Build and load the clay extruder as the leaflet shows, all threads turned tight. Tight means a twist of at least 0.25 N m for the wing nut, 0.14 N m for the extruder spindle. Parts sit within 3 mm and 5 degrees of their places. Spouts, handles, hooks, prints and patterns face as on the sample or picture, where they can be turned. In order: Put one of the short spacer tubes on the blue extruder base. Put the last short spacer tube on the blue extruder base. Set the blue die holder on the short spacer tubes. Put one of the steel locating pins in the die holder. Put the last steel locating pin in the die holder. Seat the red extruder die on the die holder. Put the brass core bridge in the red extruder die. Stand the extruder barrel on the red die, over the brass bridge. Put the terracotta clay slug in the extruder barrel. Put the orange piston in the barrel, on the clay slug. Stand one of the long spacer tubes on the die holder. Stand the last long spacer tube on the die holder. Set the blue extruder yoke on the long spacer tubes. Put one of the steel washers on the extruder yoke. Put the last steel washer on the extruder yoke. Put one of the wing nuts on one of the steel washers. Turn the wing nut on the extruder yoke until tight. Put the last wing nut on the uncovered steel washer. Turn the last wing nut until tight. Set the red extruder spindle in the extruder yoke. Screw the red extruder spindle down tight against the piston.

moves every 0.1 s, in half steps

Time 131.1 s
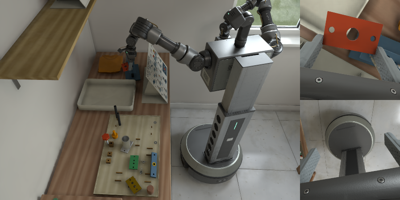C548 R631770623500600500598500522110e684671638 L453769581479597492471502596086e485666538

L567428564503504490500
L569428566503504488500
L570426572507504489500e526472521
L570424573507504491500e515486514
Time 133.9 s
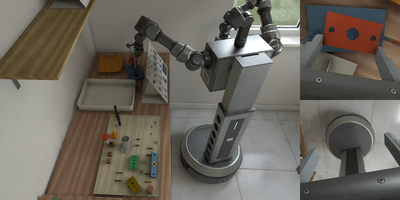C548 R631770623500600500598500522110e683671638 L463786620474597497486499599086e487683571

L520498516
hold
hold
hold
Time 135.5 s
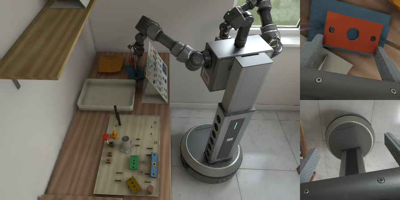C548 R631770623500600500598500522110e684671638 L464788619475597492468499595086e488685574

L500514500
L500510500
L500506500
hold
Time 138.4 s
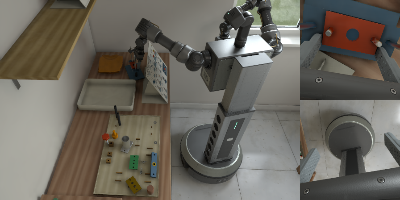C548 R631770623500600500598500522110e684671638 L464797619476597492468499595092e487690577

L498496500
hold
hold
hold
L502500500500500500494
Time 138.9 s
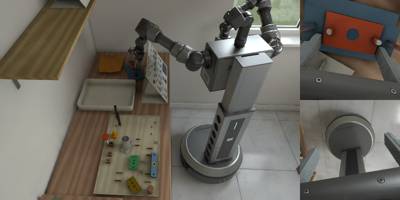C548 R631770623500600500598500522110e684671638 L464796619476597492468499595092e487690576

hold
hold
L500500500500500500494
hold
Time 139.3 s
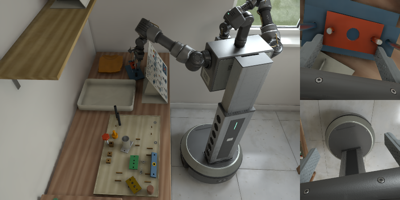C548 R631770623500600500598500522110e684671638 L464796619476597492468499595086e487690577

L500500500500500500494
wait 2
L496500498500506500500
L493500495500510500500
L489500493500512500500
L485500492500514502500
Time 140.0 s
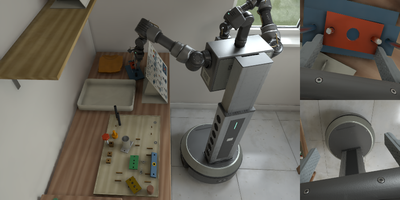C548 R632770623500600500598500522110e684671638 L463796619476597493473500596086e486690575

L485500492502516502500
L485500494502516502500
L486502496500514502500
L485502494500512502500
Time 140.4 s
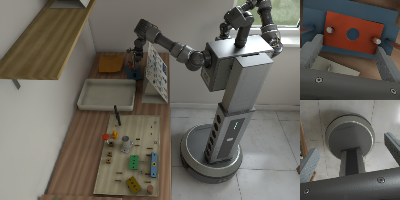C548 R632770623500600500598500522110e684671638 L462796617475597496482499598086e485689573

L488502497
hold
hold
hold
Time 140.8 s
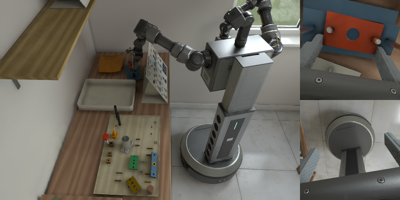C548 R632770623500600500598500522110e684671638 L461796617476597497484499599086e484689572

L492502499500502502510
L492502499500502502506
hold
L498502500
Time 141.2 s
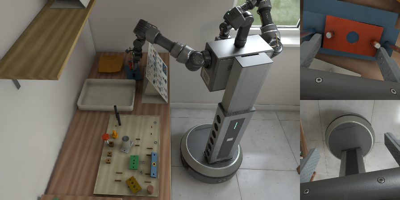C548 R631770623500600500598500522110e684671638 L460796617475597497485499599092e484689572

hold
hold
L502494500
L502486500
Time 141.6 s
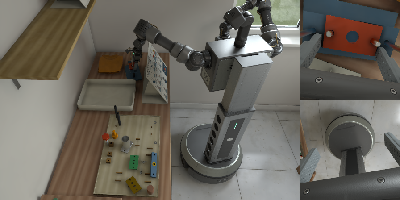C548 R631770623500600500598500522110e684671638 L460796617475597497485499599092e484689572

L504482500
L504482500
L504488500
hold
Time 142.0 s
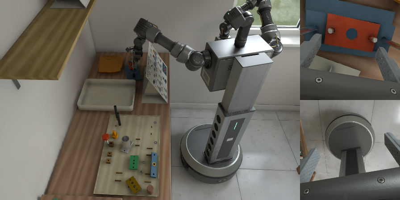C548 R631770623500600500598500522110e684671638 L461793617475597497485499599092e485687571

hold
hold
L502486502500502500494
L504472502
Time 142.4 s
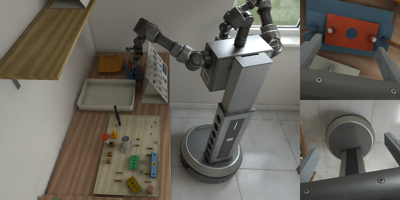C548 R631770623500600500598500522110e684671638 L461792617475597497485499599091e485686571

L506462503500500500500
L506460499500494500494
L506462497498482502500
L505468493498470502494
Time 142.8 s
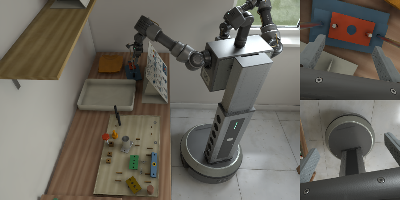C548 R631770623500600500598500522110e684671638 L462785617475597496481499598080e486682570

L503478490496462504500
L501484488496460504494
L501488488496460504500
L501490488498460502494
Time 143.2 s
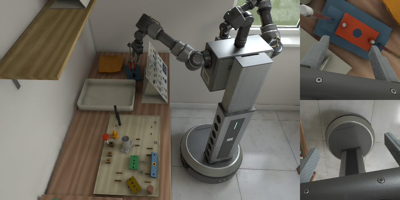C548 R631770623500600500598500522110e684671638 L462781615475596485452501588062e489681573

L501492488498460502500
L500494486498460502494
L497498488496460504500
L494504485496460504494
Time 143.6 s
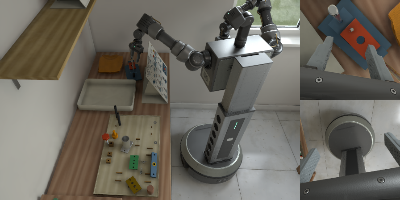C548 R631770623500600500598500522110e684671638 L462780612479595477430501571050e490682575

L491510487496462504500
L489514487498460502494
L485518486498460504500
L486522484498462504494
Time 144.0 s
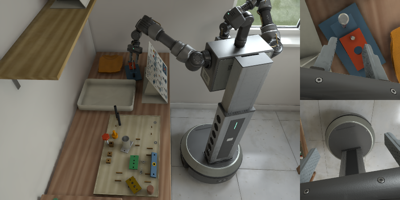C548 R631770623500600500598500522110e684671638 L460783609484594470413501549038e490686579

L487522486498464502500e502522518
L487518488498468502494
L493510493498480502500
L498504496500492502494
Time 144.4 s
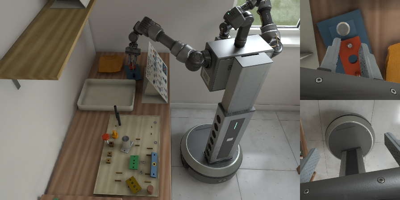C548 R631770623500600500598500522110e684671638 L458786607489593466405500532026e490690582

hold
L500498500
hold
hold
